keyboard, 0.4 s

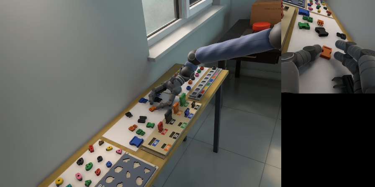R -20 657 934, -78 33 -53, -62 -28 73, 30, tips 0 -27 176, 15 26 178, -15 25 178. Base. Camera 691, -8 53 85, 99 16 0

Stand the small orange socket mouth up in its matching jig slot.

> a1 f13 s3 e1 l1 x1
